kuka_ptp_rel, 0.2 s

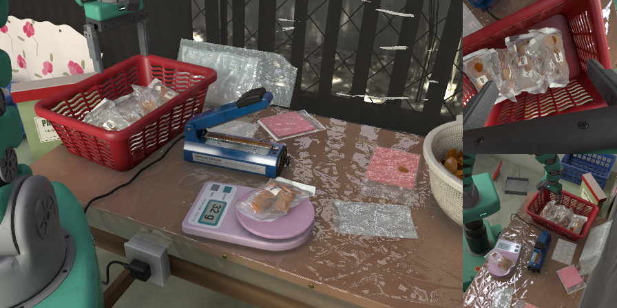R joints -71 7 10 24 -21 22 -47, 263 432 235, 0 0 -100, -87 -50 0, 110. Torso joints 239. Camera 178 -503 584, 27 79 -54, 94 -33 -1

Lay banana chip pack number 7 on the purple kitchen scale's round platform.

END
